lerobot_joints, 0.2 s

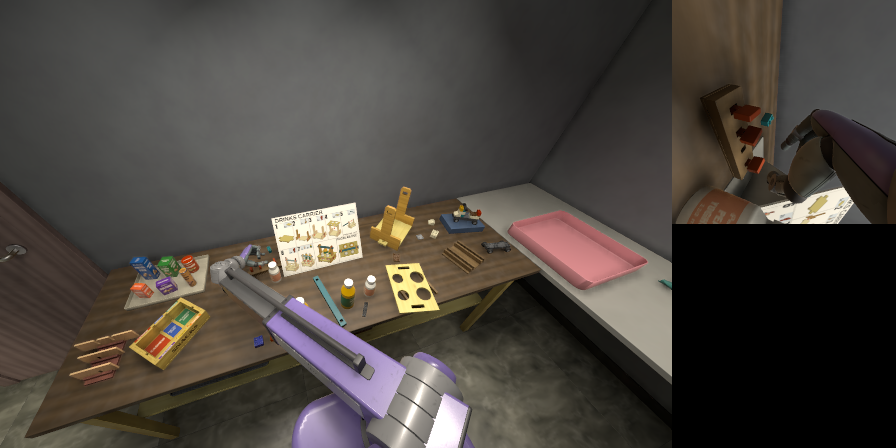R joints -34 74 248 -67 -68 31, 765 255 84, 12 -81 -57, 99 13 2, 18, tips 15 22 122, 15 73 123, 6 37 87, -9 31 79, -18 32 70. Torso joints 691. Base. Camera 36 147 897, 70 -23 -67, -31 -95 0
{"j1.pos": -34.0, "j2.pos": 74.1, "j3.pos": 248.5, "j4.pos": -67.2, "j5.pos": -68.3, "j6.pos": 31.3, "grip.pos": 20, "thumb_x.pos": 14.9, "thumb_y.pos": 21.7, "thumb_z.pos": 121.7, "index_x.pos": 15.0, "index_y.pos": 73.1, "index_z.pos": 122.8, "middle_x.pos": 6.2, "middle_y.pos": 36.7, "middle_z.pos": 86.6, "ring_x.pos": -8.7, "ring_y.pos": 31.1, "ring_z.pos": 78.6, "little_x.pos": -18.3, "little_y.pos": 32.0, "little_z.pos": 70.4, "t1.pos": 690.6, "forward.pos": 0.0, "left.pos": 0.0, "turn_left.pos": 0.0}

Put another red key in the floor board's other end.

{"j1.pos": -33.7, "j2.pos": 72.9, "j3.pos": 251.1, "j4.pos": -67.5, "j5.pos": -67.4, "j6.pos": 32.3, "grip.pos": 20, "thumb_x.pos": 15.4, "thumb_y.pos": 21.0, "thumb_z.pos": 121.9, "index_x.pos": 15.4, "index_y.pos": 73.9, "index_z.pos": 122.9, "middle_x.pos": 6.1, "middle_y.pos": 36.2, "middle_z.pos": 86.3, "ring_x.pos": -8.8, "ring_y.pos": 31.4, "ring_z.pos": 77.3, "little_x.pos": -17.4, "little_y.pos": 32.5, "little_z.pos": 70.5, "t1.pos": 690.7, "forward.pos": 0.0, "left.pos": 0.1, "turn_left.pos": 0.0}
